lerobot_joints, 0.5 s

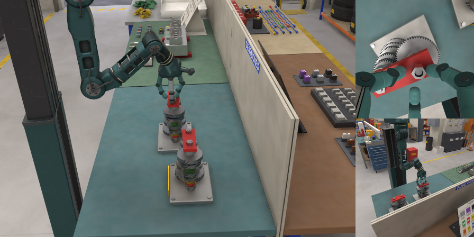R joints 0 -6 135 16 -91 160, 367 28 224, 0 0 -100, -90 -43 0, 34, tips 0 -24 153, 24 14 154, -21 12 153. Torso joints 829. Base. Camera 201 -1336 914, 12 86 -50, 99 -16 -4
{"j1.pos": 0.0, "j2.pos": -6.5, "j3.pos": 134.6, "j4.pos": 15.9, "j5.pos": -91.0, "j6.pos": 160.4, "grip.pos": 23, "thumb_x.pos": 0.0, "thumb_y.pos": -23.9, "thumb_z.pos": 152.8, "index_x.pos": 24.3, "index_y.pos": 14.0, "index_z.pos": 153.8, "middle_x.pos": -20.7, "middle_y.pos": 12.0, "middle_z.pos": 152.5, "t1.pos": 829.2, "forward.pos": 0.0, "left.pos": 0.0, "turn_left.pos": 0.0}

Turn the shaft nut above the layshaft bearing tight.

{"j1.pos": 7.8, "j2.pos": -6.4, "j3.pos": 134.5, "j4.pos": 20.6, "j5.pos": -92.9, "j6.pos": 154.7, "grip.pos": 21, "thumb_x.pos": 0.0, "thumb_y.pos": -23.9, "thumb_z.pos": 153.1, "index_x.pos": 20.7, "index_y.pos": 11.5, "index_z.pos": 152.7, "middle_x.pos": -20.6, "middle_y.pos": 11.5, "middle_z.pos": 152.6, "t1.pos": 829.2, "forward.pos": -0.1, "left.pos": 0.0, "turn_left.pos": 0.1}
